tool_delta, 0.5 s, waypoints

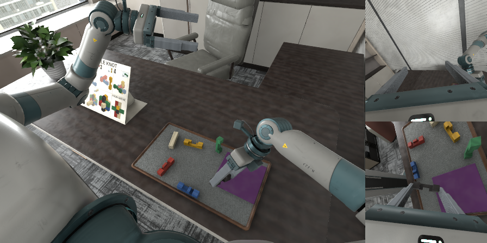R 94 648 344, -47 88 -4, 75 42 50, 87. L 15 239 603, 98 21 -2, -7 21 -98, 128. Base. Camera 746, -5 72 70, 100 8 0

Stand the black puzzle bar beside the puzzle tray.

R534495507507527598490 L500500500500500500500 B500500500
